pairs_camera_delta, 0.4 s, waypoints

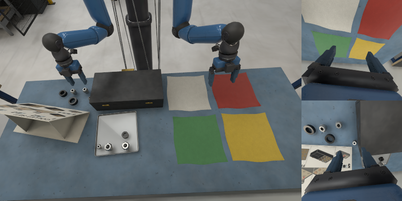R -392 -100 743, 6 63 78, 99 -11 1, 58. L 345 -94 664, 18 71 69, 98 -16 -9, 94. Base. Camera 788, -4 -46 -89

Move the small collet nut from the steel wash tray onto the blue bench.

R: position x=+49 y=+67 z=-1 rotation rx=-0.1 ry=+0.5 rz=+1.0 | L: position x=+0 y=+0 z=+0 | base forward=+0 left=+0 turn_left=+0.0
